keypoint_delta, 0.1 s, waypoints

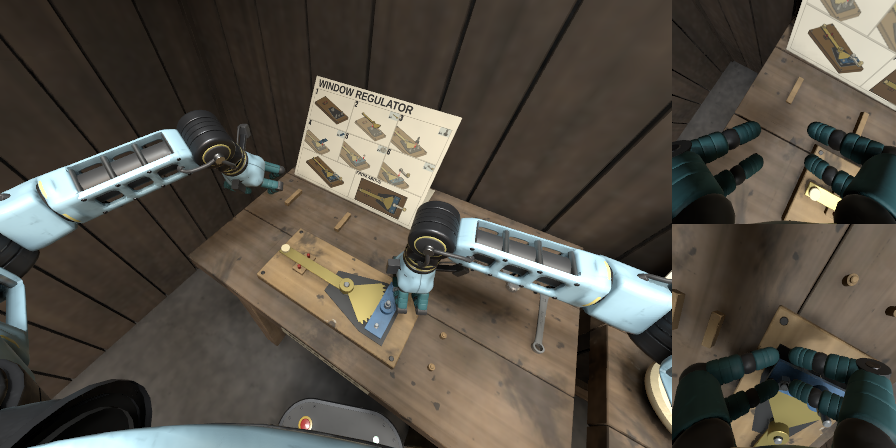R 147 526 238, 0 100 0, -7 0 -100, 7, tips 19 -12 109, 19 12 109, -19 12 110, -19 -13 111. L -179 425 469, 12 87 48, 99 -8 -11, 40, tips 19 28 112, 19 -28 112, -19 -28 112, -19 28 112. Base. Camera 1370, 0 77 63, 100 0 0

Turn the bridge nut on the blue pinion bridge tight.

R499495506494501494507501504t500500500i500500500m500500501r500502500 L500500500494500500503499499t500501500i500500500m500499500r500500500 B500500500
